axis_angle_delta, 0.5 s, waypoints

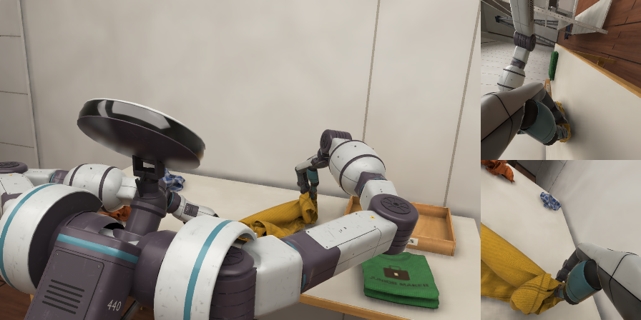R 973 -143 902, 14 -8 -99, 50 86 0, 0, tips 21 46 154, 30 66 155, 6 63 156. L 621 75 856, 72 -5 -69, -3 99 -10, 0, tips 21 -44 154, 29 -64 155, 5 -63 154. Base. Camera -501 -500 1487, 88 38 -30, 40 -91 3

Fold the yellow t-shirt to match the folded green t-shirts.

right position: -0.2 -0.1 0.2; rotation: -0.21 -0.53 0.82 0.7; thumb: 0.2 2.1 -0.7; index: -0.1 -1.3 -0.5; middle: 0.1 -0.8 -0.4
left rotation: 0.46 0.89 -0.05 0.6; thumb: 0.2 -2.3 -0.8; index: 0.0 1.7 -0.6; middle: 0.1 0.6 -0.2
base: 0.0 0.0 0.0
